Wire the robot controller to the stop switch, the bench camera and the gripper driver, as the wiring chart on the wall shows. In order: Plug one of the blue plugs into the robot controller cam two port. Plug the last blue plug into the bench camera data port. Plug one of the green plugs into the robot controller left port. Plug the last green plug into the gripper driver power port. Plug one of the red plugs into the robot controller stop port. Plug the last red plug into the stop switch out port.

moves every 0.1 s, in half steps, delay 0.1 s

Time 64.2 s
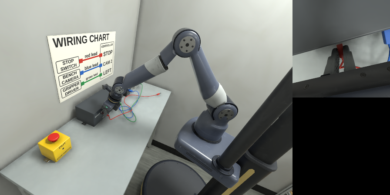C532 R466635399469594511535500594012e543519387

R488498507
hold
R495498504
R501498502
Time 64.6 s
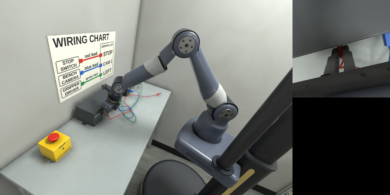C532 R466635400469594511535500594012e542520387

R504498500
R506498500
R506498500
hold
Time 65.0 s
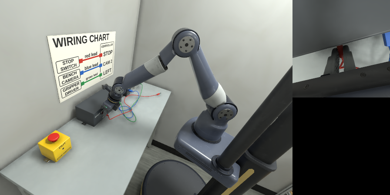C532 R466635400468594512535500594012e543519387

hold
R504498500502500499515
R503498501
hold
R502496499
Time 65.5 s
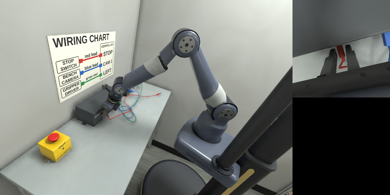C532 R466635400468594512535499594026e543519387

R506486498
R513472500500502500500
R525466510500508500500
R534468523500514500500
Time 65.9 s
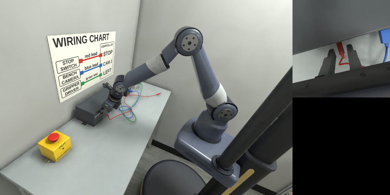C532 R467631400468594513536499593027e545517386

R546478543500524500500
R554488559500534500500
R557494566500538500500
R557496566500538500500
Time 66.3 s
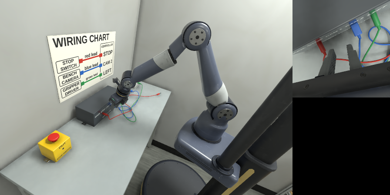C532 R477627410472594519554500584027e551511389

R560496569500538500500
R560496569500538500500
R560496567500538500500
R560498567500538500500
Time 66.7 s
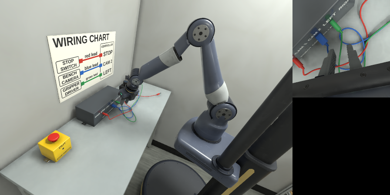C532 R490627424478594526576500565027e556508394

R558498568500538500500
R558498568502538499500
R558498570502538499500
R560498567500540500500
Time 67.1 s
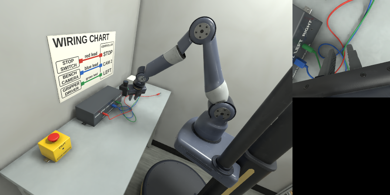C532 R502627439486594531591500541027e560507400

R560498567500540500500
R560498567500538500500
R560500569502538499500
R557500566502538499500
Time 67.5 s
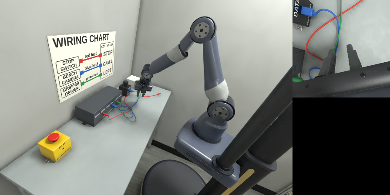C532 R516627454496594534599500512027e564506406

R557502566500538500500
R560502567500538500500
R560502567500538500500
R559504565499538498500
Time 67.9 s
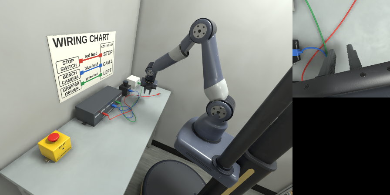C532 R528627469506594533599500483027e567507414

R557504566501538497500
R557504566502538499500
R560506567502538499500
R559508565500538500500
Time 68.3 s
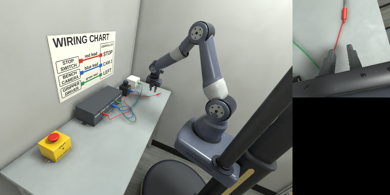C532 R541628483516594530589500455027e569510422

R556510562500536500500
R551510556502532499500
R536514540502522499500
R521516522500514500500
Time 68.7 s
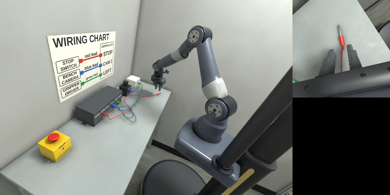C532 R552631496523594525575499434027e572515432

R510508509
hold
R500498500
hold
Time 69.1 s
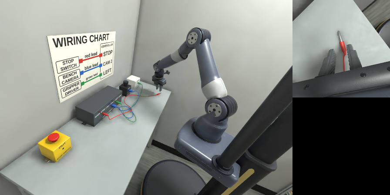C532 R554633498524594524572499431027e572517435

hold
hold
R501498497
R500498496
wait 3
R502510499
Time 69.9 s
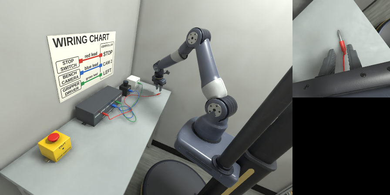C532 R553633498524594524573499431027e572517435

R502522499
R502534499
R504542499
R504538500
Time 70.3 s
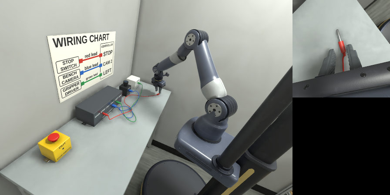C532 R554638498524594524572499431027e571520436

R505526502
R505516502501502502500
R505514502
R503508501
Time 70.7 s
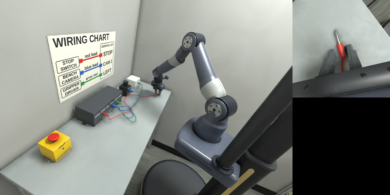C532 R554644498524594524572500430027e570523439

R502504499
hold
R502504499500500500473
hold
hold
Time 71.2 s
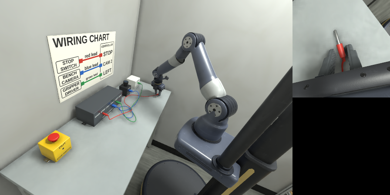C532 R554644498524594524572500430025e570524440

hold
hold
hold
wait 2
R503492501
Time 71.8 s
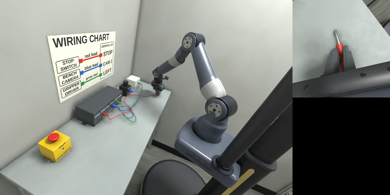C532 R555644498524594524572500430012e570524440

R501476497502498499500
R496460482502494499500
R483454461500488500500
R466460438500480500500
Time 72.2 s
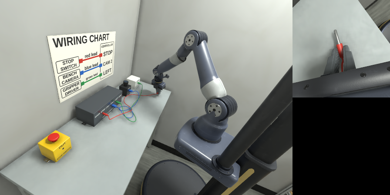C532 R554639496523594526574500433012e571521437

R454470419500474500500
R449476410500470500500
R446480409498468501500
R446482407497468499500
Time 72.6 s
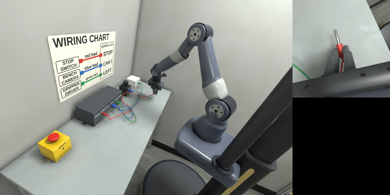C532 R543632479518594530586500449012e569512425

R446484407498470501500
R446486409498470501500
R446486409500468500500
R446488407500468500500
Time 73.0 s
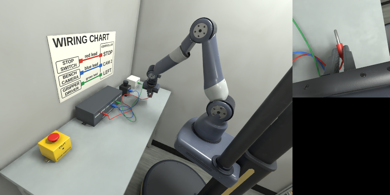C532 R531629459511594533596499471012e566507412

R446490409498470501500
R446492407498470501500
R446494407498468501500
R446494407498468501500
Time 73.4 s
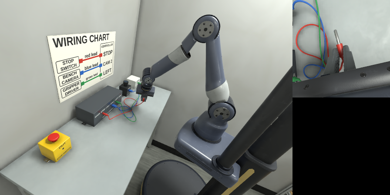C532 R519627438503594535600499494012e564505400

R444494408498468501500
R444496408500468500500
R446500409500468500500
R446500407498468501500
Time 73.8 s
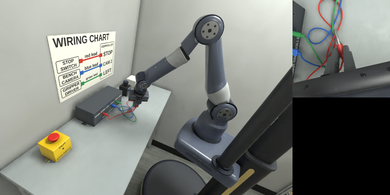C532 R506627418495594534598499519012e560505390

R446500407498468501500
R443502406498468501500
R444502408498468501500
R446502407498468501500
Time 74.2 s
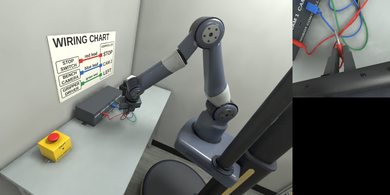C532 R493627398487594532591499542012e556507381

R446504407499468503500
R446504407501468502500
R446504409500468500500
R446506407498468501500
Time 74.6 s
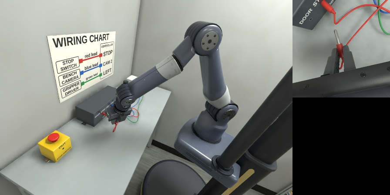C532 R481628377479594528578499562012e551511372

R446508407498468501500
R446508407498468501500
R445510405498466501500
R444512408500468500500
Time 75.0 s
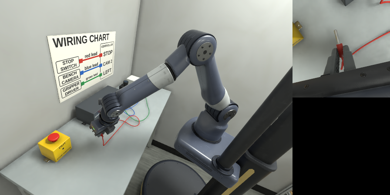C532 R468630356473594521561499579012e546518363

R445512410500468500500
R447512415499470503500
R449514427499474503500
R458512458498484501500
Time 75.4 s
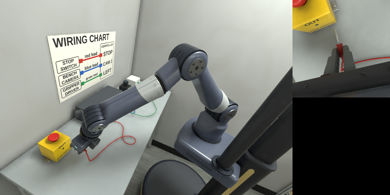C532 R456633337469594515541499591012e540528354

R470508483498492501500
R485502499
R496500501
hold
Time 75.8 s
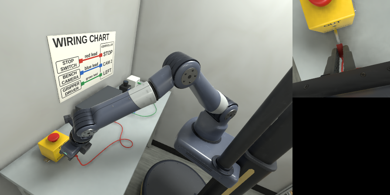C532 R450635333468594512535500594012e536535352

hold
hold
hold
R503498503
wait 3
R497498503
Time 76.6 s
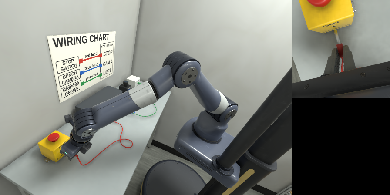C532 R451635334468594512536500593012e536535352

R489498506
R486498508
R483498506
R480498510
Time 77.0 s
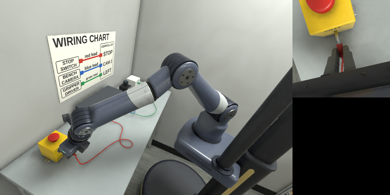C532 R448635335469594512536500593012e535536353

R476498511
R475498512
R475498512
R474498512
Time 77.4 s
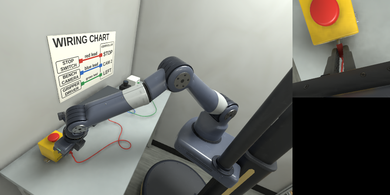C532 R444635336469594512535500593012e533540353

R478498510
R486498508
hold
R493498505
R501498502
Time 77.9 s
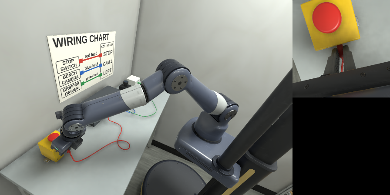C532 R442635337470595512536499593012e531542354

R504498500
R506498500
hold
hold
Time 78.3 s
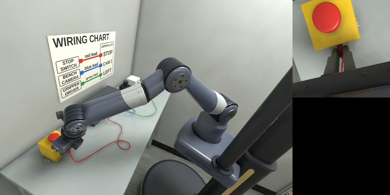C532 R442635337468594512535500594012e532541354

R503496501500500500514
hold
hold
hold
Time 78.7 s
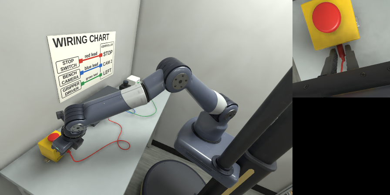C532 R442634337468594512535500594024e532541354

R506486500
R512472498
R530454489
R549442484500500500540
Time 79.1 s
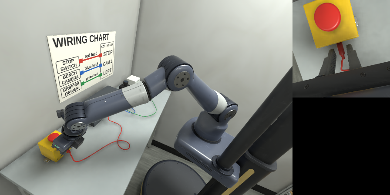C532 R443632337468594512535500594026e533538354

R566434477500500500540
R576438474500500500540
R577442471502500499540
R570448476502500499540
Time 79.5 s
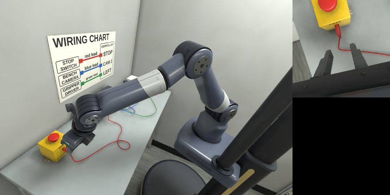C532 R456619332468594512535500594044e544524353

R553462482499500498540
R533476490499500498540
R516488496500500500539
R506496500500500500500
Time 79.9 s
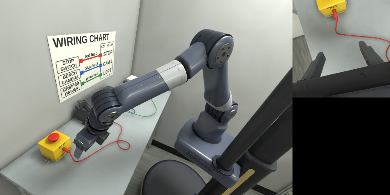C532 R467611327468594512535500594080e553515353

hold
hold
hold
hold
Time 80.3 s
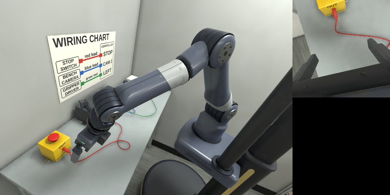C532 R468610327468594512535500594110e553515353

hold
hold
hold
hold
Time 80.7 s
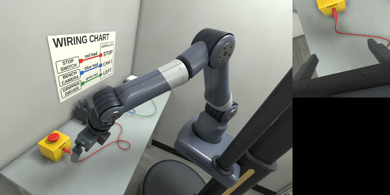C532 R468610327468594512535500594110e553515353

hold
hold
hold
hold
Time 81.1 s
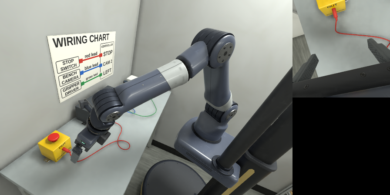C532 R468610327468594512535500594110e553515353

done
